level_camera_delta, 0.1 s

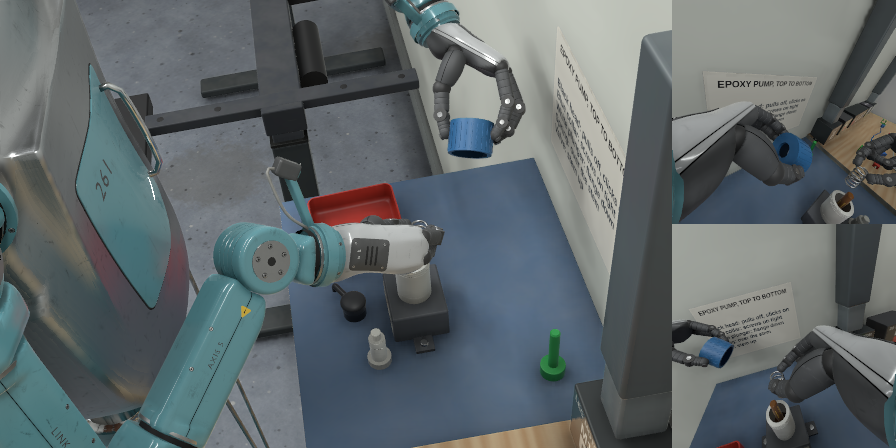R -6 766 714, 31 59 75, 93 0 -38, 8, tips 15 31 124, 16 62 125, 7 45 63. L 70 743 850, -19 57 -80, -97 0 23, 45, tips 15 -16 124, 21 -76 125, 4 -76 125. Camera 955, -9 72 69, 99 13 0

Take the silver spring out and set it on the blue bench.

R516542474501496500492t501509498i501490497m500500500 L500500500500500500485t502478496i499513498m501508498
